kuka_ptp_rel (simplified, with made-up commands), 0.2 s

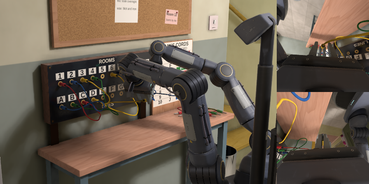R joints -24 44 35 44 -13 99 -60, 447 105 200, -17 42 -89, -93 -37 0, 5. L joints -65 3 -59 85 17 78 -65, 430 146 203, 23 -58 -78, 93 37 -1, 33. Torso joints 255. Base. Camera -695 1277 630, 70 -68 -24, -70 -72 0

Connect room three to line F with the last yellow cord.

R: GRIP(0.0)
L: PTP_REL {A1 0.30, A2 0.42, A3 -0.02, A4 -0.17, A5 0.50, A6 0.23, A7 -0.50}
